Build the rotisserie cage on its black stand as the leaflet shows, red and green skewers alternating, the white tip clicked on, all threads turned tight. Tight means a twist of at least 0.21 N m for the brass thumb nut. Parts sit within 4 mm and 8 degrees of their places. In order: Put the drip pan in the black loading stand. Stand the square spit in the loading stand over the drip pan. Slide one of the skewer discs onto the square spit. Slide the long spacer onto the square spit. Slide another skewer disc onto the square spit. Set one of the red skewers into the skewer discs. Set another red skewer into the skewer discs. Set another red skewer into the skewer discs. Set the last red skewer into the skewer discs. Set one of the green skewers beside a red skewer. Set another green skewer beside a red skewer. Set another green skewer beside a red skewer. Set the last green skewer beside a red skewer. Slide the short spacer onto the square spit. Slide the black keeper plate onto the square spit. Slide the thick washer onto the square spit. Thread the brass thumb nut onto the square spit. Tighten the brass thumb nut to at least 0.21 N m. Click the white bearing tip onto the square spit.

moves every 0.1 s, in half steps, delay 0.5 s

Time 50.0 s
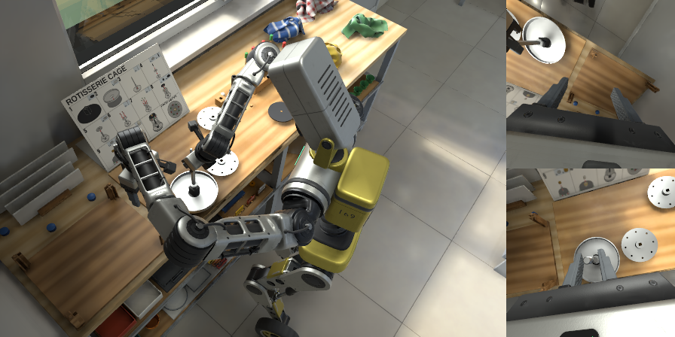C555 R466769445459585534564500577028e520696486 L442746401500600500459500409080e481693340

R552480534473530506500e535478562
R552516567461542510500
R551532580457548511500
R549538582457548511500 L500500500
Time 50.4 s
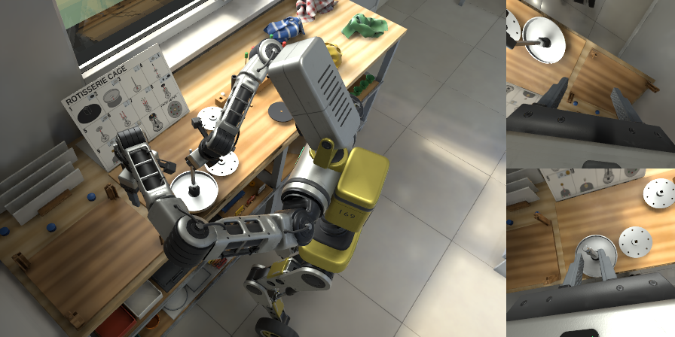C555 R472758441459585533564501577028e523690485 L442746401500600500459500409080e481693340

R547538582455548511500
R547538582455548509500
R543536583457548509500
R537536582457546511500e606560591
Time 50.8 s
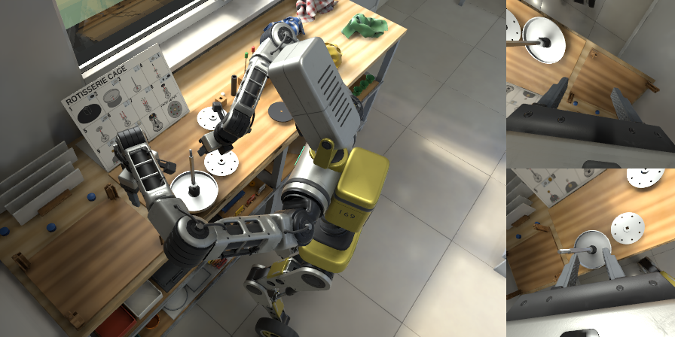C555 R483758452461589522581523553044e532689504 L442746401500600500459500409080e481693340

R527536584457546511500e618564580
R517534586457548511500
R506534589457548511500
R494534589457548511500
